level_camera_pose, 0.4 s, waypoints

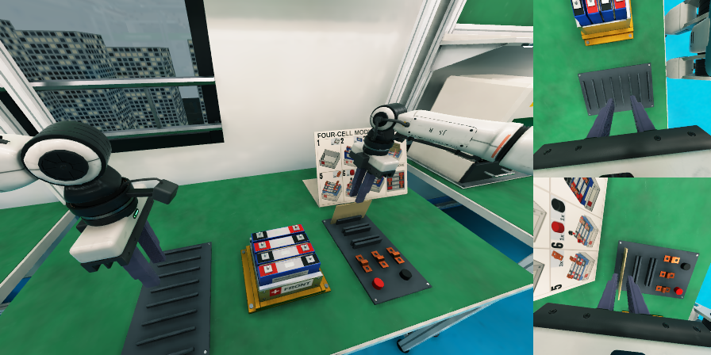R 299 391 446, -1 100 0, 24 0 -97, 21. L -224 355 185, 0 100 0, 23 0 -97, 38. Base. Camera 521, 0 58 82, 100 0 0
R575598362499600500524500403021 L444589296500600500523500403038 B500500500

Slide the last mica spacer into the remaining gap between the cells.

R575603362500600500523500403021
